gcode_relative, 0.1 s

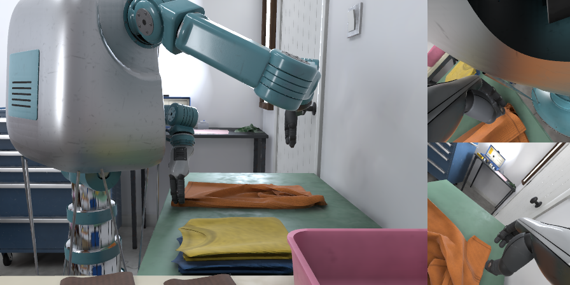R 460 -321 947, 0 0 -100, 80 59 0, 41, tips 15 19 125, 22 75 126, 4 75 126. L 159 -165 808, 15 14 -98, 66 73 20, 0, tips 13 -44 122, 21 -55 124, 5 -54 125. Base. Camera -451 -872 1097, 72 68 -15, 69 -73 1

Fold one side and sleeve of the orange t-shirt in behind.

T1 G91 G1 X4.4 Y3.6 Z-6.5 A0.0 B0.0 C0.0 S42.9
T1 M100 (thumb) -0.1 -1.2 0.0
